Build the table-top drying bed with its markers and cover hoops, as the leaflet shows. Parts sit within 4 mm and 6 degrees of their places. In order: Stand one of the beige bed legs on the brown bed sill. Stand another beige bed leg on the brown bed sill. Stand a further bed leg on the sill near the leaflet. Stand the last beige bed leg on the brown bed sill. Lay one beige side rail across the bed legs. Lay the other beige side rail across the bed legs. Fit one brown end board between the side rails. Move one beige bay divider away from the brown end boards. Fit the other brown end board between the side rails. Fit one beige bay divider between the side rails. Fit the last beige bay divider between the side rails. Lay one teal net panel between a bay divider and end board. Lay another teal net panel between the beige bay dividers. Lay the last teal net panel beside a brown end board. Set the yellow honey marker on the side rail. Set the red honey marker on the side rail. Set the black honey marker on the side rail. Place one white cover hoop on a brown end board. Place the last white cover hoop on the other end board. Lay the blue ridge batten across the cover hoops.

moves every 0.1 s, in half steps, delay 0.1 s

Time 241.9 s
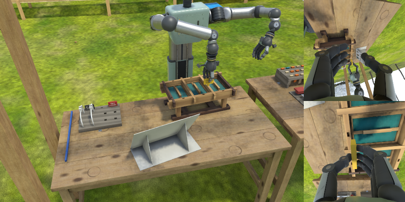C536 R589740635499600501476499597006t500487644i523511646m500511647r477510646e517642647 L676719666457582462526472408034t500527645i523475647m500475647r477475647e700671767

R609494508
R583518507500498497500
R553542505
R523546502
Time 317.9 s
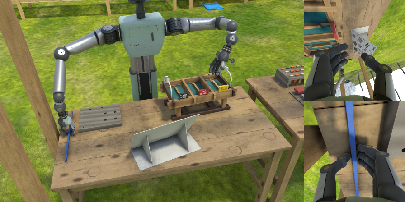C536 R333810589501600500598499518018t500482645i523516647m500518646r477516647e340681638 L590719618456582463525471408034t500527645i523475647m500475647r477475647e616672718

Rt500505500i500494499m500496500r500494499
Rt500505500i500494499m500496500r500494499
Rt500499500i500499500m500496500r500497500
Rm500496500r500499500
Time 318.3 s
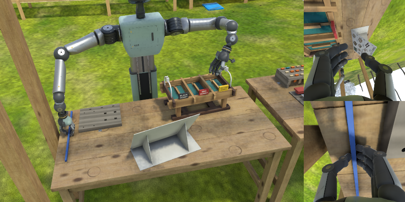C536 R333810589501600500598499518011t500485645i523511647m500513646r477512647e340681638 L590719618456582463525471408034t500527645i523475647m500475647r477475647e616672718

Rm500495500
Rm500495500r500500499
Rt500506498i500496499m500498499r500496499
Rt500518492i500490496m500493496r500490496
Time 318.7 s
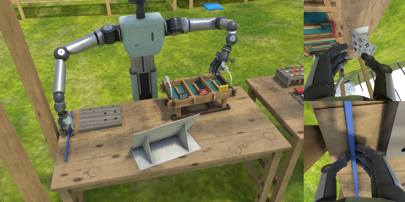C536 R333810589501600500598499518009t500483645i523511647m500510647r477511647e340681638 L590719618456582463525471408034t500527645i523475647m500475647r477475647e616672718

R502496501t500528485i500485493m500488494r500485494
R500484500t500530483i500484492m500485493r500484492
R499468502
R502448504t500528484r500483492
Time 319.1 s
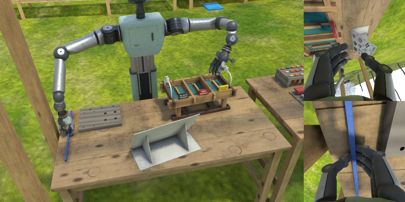C536 R333808588501600500598499518006t500486644i523510646m500510646r477510646e340680639 L590719618456582463525471408034t500527645i523475647m500475647r477475647e616672718

R511436505500498500500
R538438512500490500500
R568448521502480501500
R596458526502474501500
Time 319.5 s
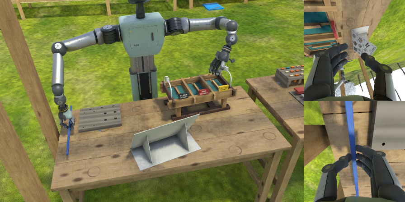C536 R339796590500600500597500523006t500486644i523510646m500510646r477509646e335675646 L590719619456582463525471408034t500527645i523475647m500475647r477475647e616672718

R610466531503470500500
R618470534501466498500
R615472535501466498500
R615470535501468498500
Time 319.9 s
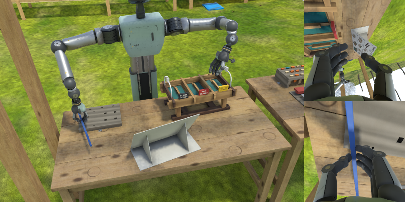C536 R363788597500600501589500545006t500486644i523510646m500510646r477509646e334673649 L590719618456582463525471408034t500527645i523475647m500475647r477475647e616672718

R613470533503468500500
R601474530503472500500
R582480523501476498500e522494459
R556486518501484498500
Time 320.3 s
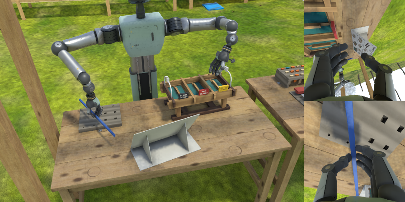C536 R386783603500600502577499564006t500486644i523510646m500510646r477509646e337673643 L590719618456582463525471408034t500527645i523475647m500475647r477475647e616672718

R532490510500492500500
R514496508500496500500
hold
hold
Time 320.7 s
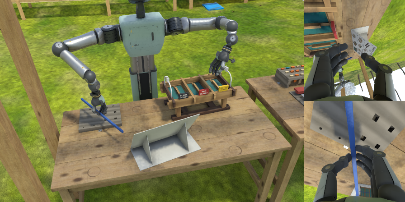C536 R392781605500600502573499568006t500486644i523510646m500510646r477509646e339672638 L590719618456582463525471408034t500527645i523475647m500475647r477475647e616672718

hold
hold
B500501500
B499507500
B497517500
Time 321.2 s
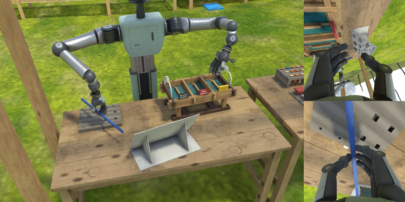C536 R392781605500600502573499568006t500486644i523510646m500510646r477509646e339672638 L590719618456582463525471408034t500527645i523475647m500475647r477475647e616672718

Rt500527485m500485493 B495530500
B494541501
R511492505 B493550501
B491557501
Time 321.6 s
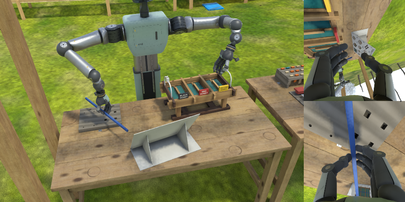C536 R402781609500600502573498568006t500486644i523510646m500510646r477509646e350672642 L600719622456582463525471408034t500527645i523475647m500475647r477475647e627672722

B490561501
B490563501
B491562501
B491560501
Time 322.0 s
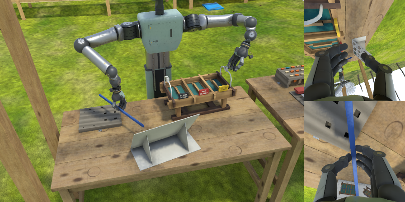C536 R429781617500600502573499569006t500486644i523510646m500510646r477509646e375672650 L627719632456582462525471408034t500527645i523475647m500475647r477475647e651672732

B492553501
B493546501
B494536501
B496525500
